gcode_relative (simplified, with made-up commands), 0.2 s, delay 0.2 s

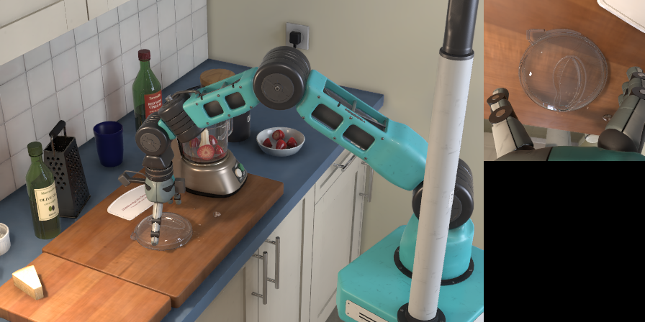R 533 292 64, 2 -2 -100, 58 -81 3, 106, tips 0 -79 112, 19 78 114, 0 78 114, -19 78 113. Camera -622 1245 1078, 60 -63 -50, -73 -69 -1

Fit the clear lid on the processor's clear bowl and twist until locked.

G91 G1 X-0.7 Y0.2 Z-9.5
